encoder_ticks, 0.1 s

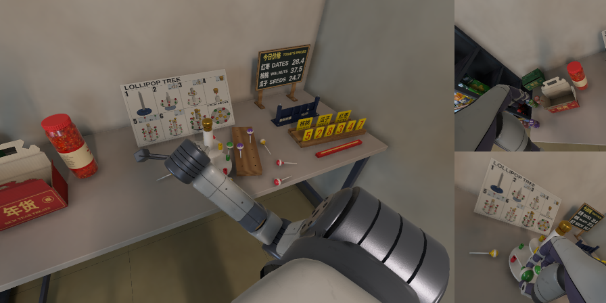R joints 13 21 -8 129 -15 -106 54, 499 -330 157, 24 -7 -97, 62 -76 21, 11, tips 15 28 124, 16 64 126, 6 44 63, -10 42 56, -22 42 51. L joints 117 18 -74 67 76 -98 47, 623 80 547, 0 0 -100, -100 0 0, 96, tips 15 12 123, 21 -106 124, 4 -106 125, -13 -107 122, -28 -104 102. Torso joints 693. Base. Head -48 42. Camera 106 -63 631, 50 -56 -66, -75 -66 0
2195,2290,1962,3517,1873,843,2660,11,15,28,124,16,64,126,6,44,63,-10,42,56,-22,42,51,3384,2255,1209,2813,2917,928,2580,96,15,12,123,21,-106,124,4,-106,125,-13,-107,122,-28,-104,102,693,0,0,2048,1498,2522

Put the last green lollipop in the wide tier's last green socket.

2231,2326,1979,3492,1963,840,2566,0,16,38,122,17,54,123,6,44,63,-11,42,56,-22,42,51,3384,2255,1209,2813,2917,927,2580,96,15,12,123,21,-106,124,4,-106,125,-13,-107,122,-28,-104,102,693,0,0,2048,1500,2522
